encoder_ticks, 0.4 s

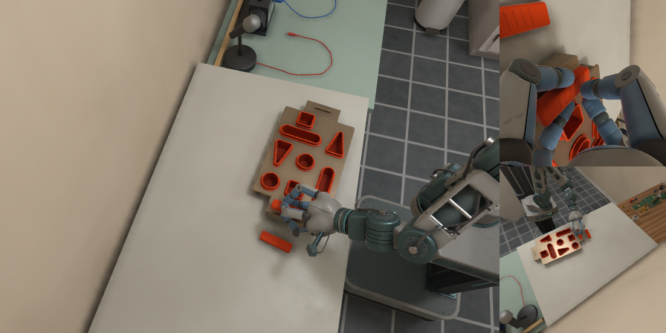R joints -32 -28 6 142 51 5 103, 577 213 80, 80 -17 -58, 21 -82 53, 20, tips 0 -27 156, 9 0 149, 0 12 149, -28 0 157. Torso joints 542. Base. Camera 584 532 961, 12 -41 -91, -95 -32 1
1688,1733,2114,3660,2625,2110,3217,20,0,-27,156,9,0,149,0,12,149,-28,0,157,542,0,0,2048

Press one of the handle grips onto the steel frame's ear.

1688,1736,2143,3664,2620,2088,3239,6,0,-15,151,7,0,147,0,10,148,-7,-1,147,542,0,0,2048
